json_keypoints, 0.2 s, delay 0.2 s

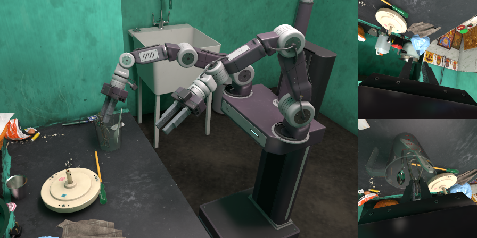R 709 -212 156, 51 27 -82, -39 92 6, 16. L 596 157 316, 84 23 -48, -27 96 -1, 29. Camera 933 951 896, -37 -76 -54, -91 42 3
{"right": {"points": [648.0, -244.7, 253.8, 716.1, -228.7, 154.6, 701.9, -195.6, 156.8]}, "left": {"points": [494.4, 128.7, 373.8, 589.2, 180.3, 315.8, 602.3, 132.8, 316.0]}}

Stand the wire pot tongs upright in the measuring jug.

{"right": {"points": [646.9, -244.9, 255.5, 717.6, -236.5, 155.7, 697.6, -189.7, 158.4]}, "left": {"points": [494.5, 128.6, 373.9, 589.2, 180.1, 315.8, 602.4, 132.6, 316.1]}}
